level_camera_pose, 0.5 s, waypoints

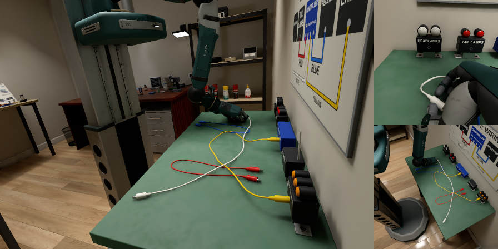R 200 301 822, 40 78 47, 76 0 -65, 7, tips 18 31 106, 18 63 107, 6 43 74. Base. Camera 298, -4 33 94, 99 12 0
R550575456540578547576500435007t500500500i500500500m500500500 B500500500

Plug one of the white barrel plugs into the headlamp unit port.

R550576455524589538585499448001t500507498i501493498m500500495
